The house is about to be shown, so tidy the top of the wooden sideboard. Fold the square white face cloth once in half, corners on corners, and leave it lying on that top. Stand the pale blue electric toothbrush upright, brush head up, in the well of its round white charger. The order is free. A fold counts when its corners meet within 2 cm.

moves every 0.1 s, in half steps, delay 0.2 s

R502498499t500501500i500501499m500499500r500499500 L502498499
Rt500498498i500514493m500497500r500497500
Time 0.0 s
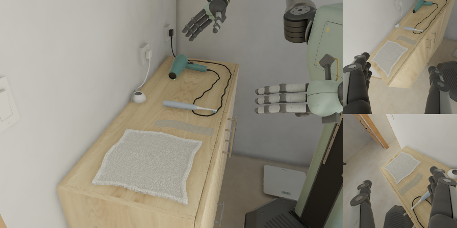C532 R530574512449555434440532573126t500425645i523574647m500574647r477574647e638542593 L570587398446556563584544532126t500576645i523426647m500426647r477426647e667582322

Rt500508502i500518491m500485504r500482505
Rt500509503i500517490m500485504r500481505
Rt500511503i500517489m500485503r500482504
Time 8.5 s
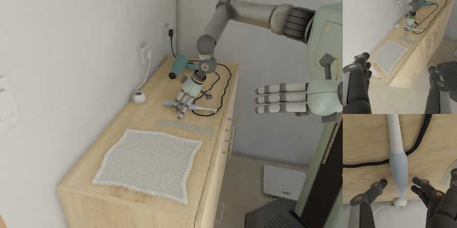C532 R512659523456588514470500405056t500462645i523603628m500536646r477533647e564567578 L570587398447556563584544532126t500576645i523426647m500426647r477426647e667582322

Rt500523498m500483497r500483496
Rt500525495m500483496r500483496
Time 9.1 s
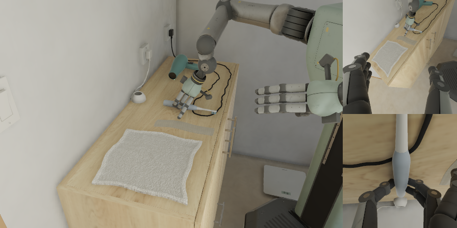C532 R512659523455588514470500405021t500483643i523603628m500522644r477518644e564567578 L570587398447556563584544532126t500576645i523426647m500426647r477426647e667582322

Rt500524487
Rm500483494
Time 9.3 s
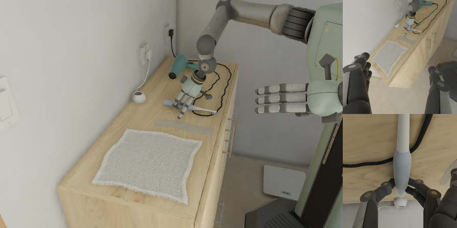C532 R512659523455588514470500405020t500484644i523603628m500522644r477518644e564567578 L570587398446556563584544532126t500576645i523426647m500426647r477426647e667582322

Rt500523488m500482493
hold
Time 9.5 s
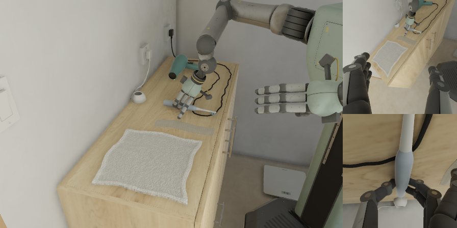C532 R512659523455588514470500405020t500485643i523603628m500523644r477519644e564567578 L570587398447556563584544532126t500576645i523426647m500426647r477426647e667582322

hold
R500472500
R496446501502498501500
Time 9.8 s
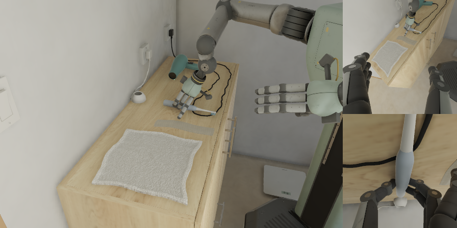C532 R512659523455588514470500405020t500485643i523603628m500523644r477519644e564567578 L570587398447556563584544532126t500576645i523426647m500426647r477426647e667582322

R486434504510484506500
R481438505520470511500
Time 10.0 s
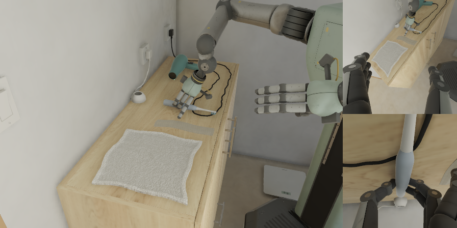C532 R512657524456588514470500405020t500485643i523603628m500523644r477519644e565567578 L570587398447556563584544532126t500576645i523426647m500426647r477426647e667582322

R472446505529462517500
R469454506534456518500
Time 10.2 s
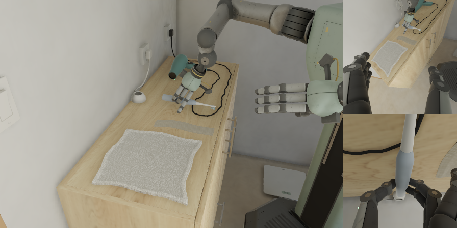C532 R510650524453587515475503403020t500485643i523603628m500523644r477519644e566566579 L570587398447556563584544532126t500576645i523426647m500426647r477426647e667582322

R469460506538456517500
R471460506540458518500
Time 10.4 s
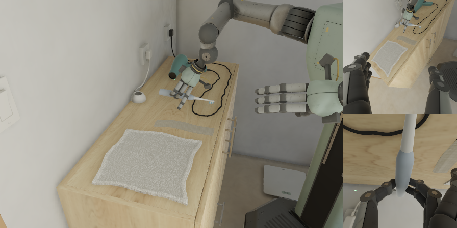C532 R506643525444581517493515401020t500485643i523603628m500523644r477519644e567566580 L570587398446556563584544532126t500576645i523426647m500426647r477426647e667582322

R472460505543458515500
R473460507545460513500
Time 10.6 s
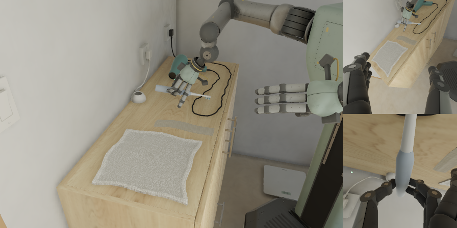C532 R503640525438576518504525403020t500485643i523603628m500523644r477519644e567566580 L570587398447556563584544532126t500576645i523426647m500426647r477426647e667582322

R471460508545464513500
R469462508547464512500
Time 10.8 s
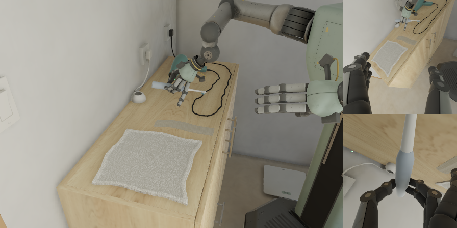C532 R500636526431569519517541411020t500485643i523603628m500523644r477519644e568566581 L570587398447556563584544532126t500576645i523426647m500426647r477426647e667582322

R466464511550466509500
R464468512552466509500
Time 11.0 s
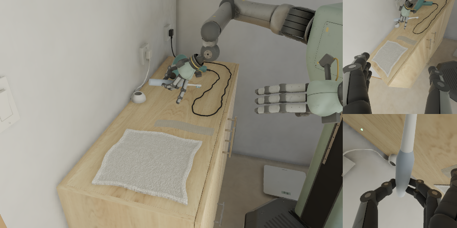C532 R495630527423561520529560426020t500485643i523603628m500523644r477519644e569567582 L570587398447556563584544532126t500576645i523426647m500426647r477426647e667582322

R462474512551468505500
R462478514552470502500
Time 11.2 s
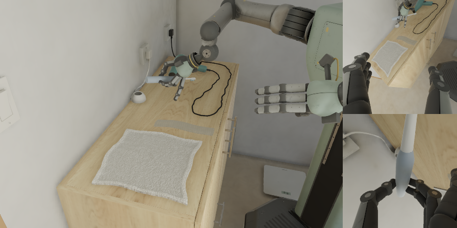C532 R492628528420556521533571438020t500485643i523603628m500523644r477519644e570567582 L570587398447556563584544532126t500576645i523426647m500426647r477426647e667582322

R462482514552470502500
R462488514554472500500
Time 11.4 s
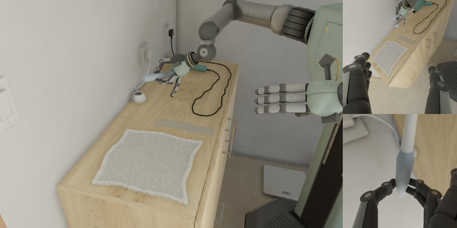C532 R487625529416550521538582457020t500485643i523603628m500523644r477519644e573568584 L570587398447556563584544532126t500576645i523426647m500426647r477426647e667582322

R465490516555472497500
R468494513557472495500
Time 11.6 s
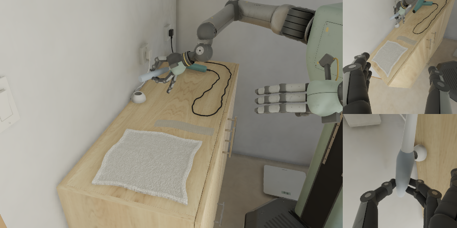C532 R483623531414546522541588478020t500485643i523603628m500523644r477519644e576570586 L570587398447556563584544532126t500576645i523426647m500426647r477426647e667582322

R472496512556474493500
R474496511556474491500
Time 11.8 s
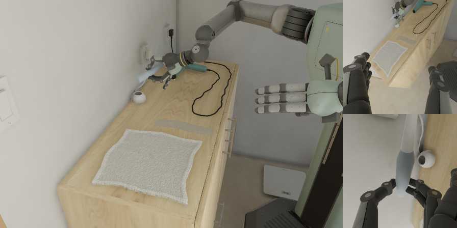C532 R477623533412542522544590507020t500485643i523603628m500523644r477519644e579570588 L570587398447556563584544532126t500576645i523426647m500426647r477426647e667582322

R478496510555474489500
R482496511556476487500
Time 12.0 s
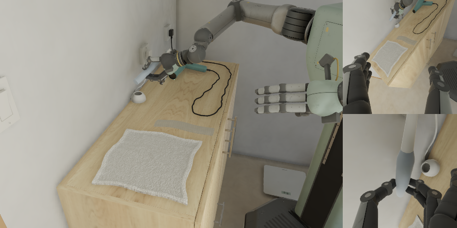C532 R475622534411540522545586524020t500485643i523603628m500523644r477519644e578570588 L570587398447556563584544532126t500576645i523426647m500426647r477426647e667582322

R486496510554476485500
R488498509554476483500
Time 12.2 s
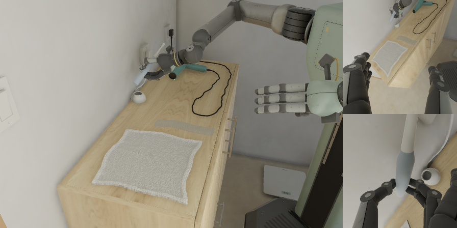C532 R472622535411539522545577546020t500485643i523603628m500523644r477519644e578570588 L570587398447556563584544532126t500576645i523426647m500426647r477426647e667582322

R489498511553474481500
R492502510552474479500
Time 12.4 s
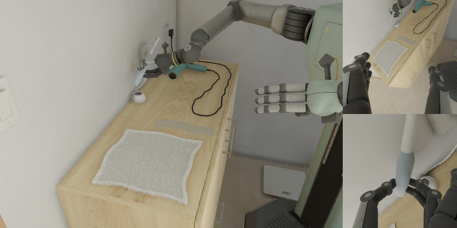C532 R470622537411540522544563564020t500485643i523603628m500523644r477519644e578570587 L570587398447556563584544532126t500576645i523426647m500426647r477426647e667582322

R496504509551474480500
R496508507551474480500
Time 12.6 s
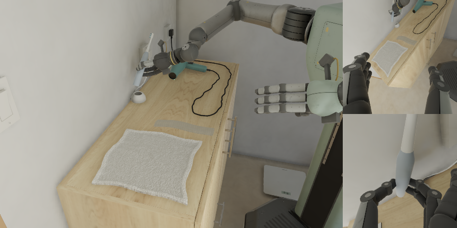C532 R468623538411541522540545579020t500485643i523603628m500523644r477519644e577569587 L570587398447556563584544532126t500576645i523426647m500426647r477426647e667582322

R496512507547476481500
R494518510543476482500
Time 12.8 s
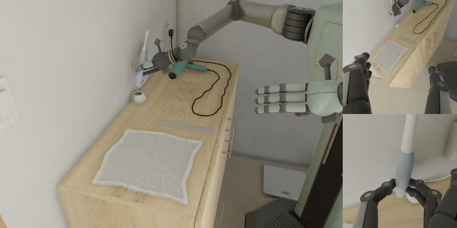C532 R467623539413544521535526590020t500485643i523603628m500523644r477519644e577569587 L570587398447556563584544532126t500576645i523426647m500426647r477426647e667582322

R484526511528484488500
R478530510511494495500
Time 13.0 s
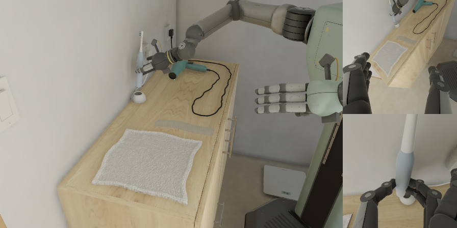C532 R467625540414546521527506596020t500485643i523603628m500523644r477519644e576569586 L570587398446556563584544532126t500576645i523426647m500426647r477426647e667582322

R485520506504498499500
hold
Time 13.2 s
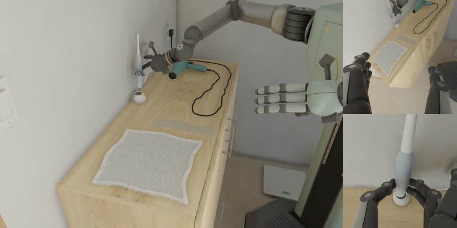C532 R465628541415548521521494598020t500485643i523603628m500523644r477519644e575569586 L570587398446556563584544532126t500576645i523426647m500426647r477426647e667582322

L504498499
hold
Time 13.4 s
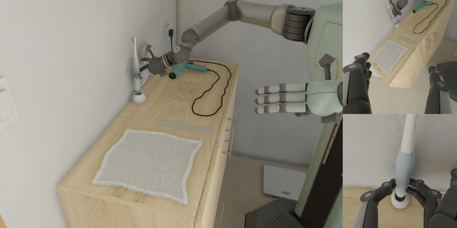C532 R462631542415548521520492598020t500485643i523603628m500523644r477519644e574569585 L569587398447556563584543532126t500576645i523426647m500426647r477426647e667582322

hold
hold
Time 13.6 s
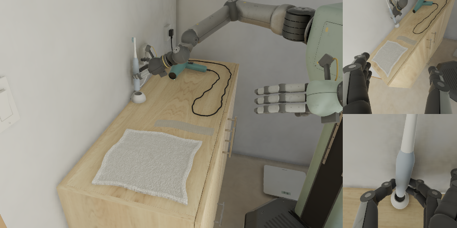C532 R463631542415548521520492598020t500485643i523603628m500523644r477519644e574569585 L569587398447556563584544532126t500576645i523426647m500426647r477426647e667582322

hold
R501496498
hold
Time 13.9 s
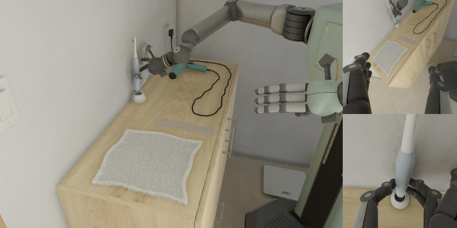C532 R463631542415548521520492598020t500485643i523603628m500523644r477519644e574569585 L569587398447556563584544532126t500576645i523426647m500426647r477426647e667582322

hold
hold
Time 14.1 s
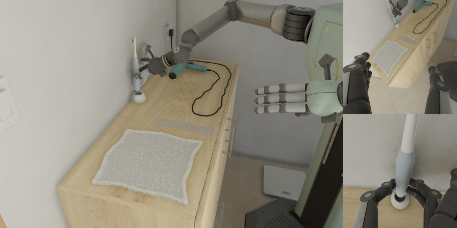C532 R462631542415548521520492598020t500485643i523603628m500523644r477519644e574569585 L570587398447556563584544532126t500576645i523426647m500426647r477426647e667582322

R504498499
R506502498
R507506496
R507508496
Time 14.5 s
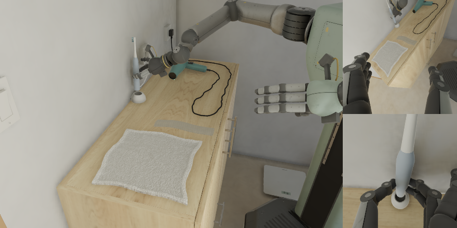C532 R462631542415548521520492598020t500485643i523603628m500523644r477519644e574569585 L570587398447556563584544532126t500576645i523426647m500426647r477426647e667582322

R505506496
R504506499
